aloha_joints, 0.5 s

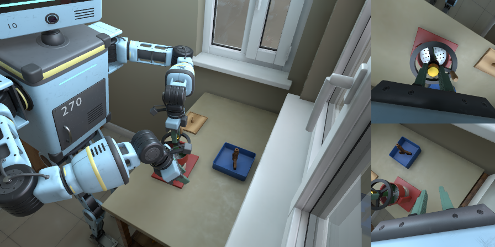R joints 93 29 -80 88 -103 64 13, 581 -63 237, 33 40 -86, 73 -69 -4, 30. L joints 94 33 -86 105 -97 91 -96, 442 126 192, 0 -1 -100, -22 98 -1, 27. Torso joints 496. Base. Camera 808 -501 877, -35 68 -64, 88 47 2
[1.648, 0.580, -1.504, 1.828, -1.693, 1.582, -1.674, 0.24, 1.626, 0.513, -1.398, 1.541, -1.792, 1.116, 0.223, 0.27, 0.496, 0.000, 0.000, 0.000]

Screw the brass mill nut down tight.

[1.688, 0.577, -1.551, 1.827, -1.669, 1.555, -2.758, 0.00, 1.627, 0.514, -1.397, 1.543, -1.793, 1.116, 0.224, 0.27, 0.496, 0.000, 0.000, 0.000]
